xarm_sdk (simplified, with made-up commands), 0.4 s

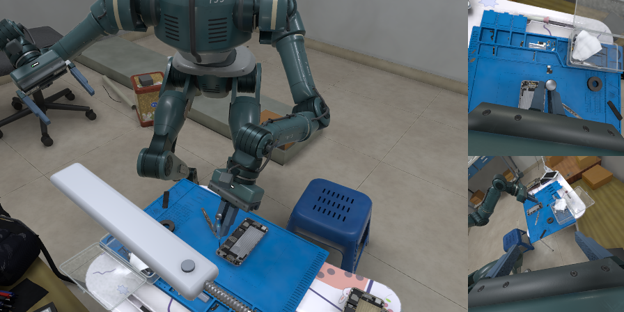R 435 -238 756, 34 72 -60, 78 -57 -24, 110. L 597 147 571, 41 -27 -87, -56 -83 -1, 9. Camera 1133 235 1196, -78 -9 -61, -13 99 2
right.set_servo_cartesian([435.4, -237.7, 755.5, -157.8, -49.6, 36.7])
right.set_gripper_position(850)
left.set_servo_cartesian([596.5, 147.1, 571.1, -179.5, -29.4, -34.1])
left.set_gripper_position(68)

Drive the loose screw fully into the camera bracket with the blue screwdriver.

right.set_servo_cartesian([435.4, -237.8, 755.5, -157.9, -49.6, 36.7])
left.set_servo_cartesian([594.5, 141.9, 571.1, -179.6, -28.9, 15.8])
left.set_gripper_position(0)
